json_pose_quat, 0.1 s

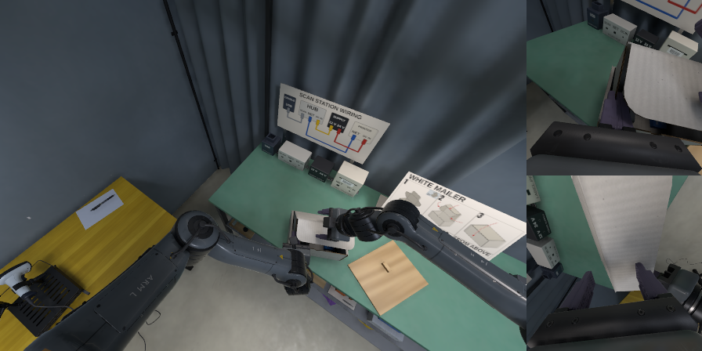R 513 -153 252, 28 34 -90, -96 1 -29, 73. L 485 -71 159, 83 2 -56, 5 -100 4, 2. Base. Camera 230 12 943, 55 9 -83, 17 -99 0
{"right": {"position": [0.513, -0.153, 0.252], "rotation": [0.225, -0.705, 0.673, 0.017], "gripper": 0.073}, "left": {"position": [0.485, -0.071, 0.159], "rotation": [0.005, 0.882, 0.032, 0.470], "gripper": 0.002}, "base": [0.000, 0.000, 0.000]}

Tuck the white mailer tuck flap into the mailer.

{"right": {"position": [0.512, -0.153, 0.249], "rotation": [0.223, -0.705, 0.673, 0.017], "gripper": 0.074}, "left": {"position": [0.485, -0.071, 0.160], "gripper": 0.042}}
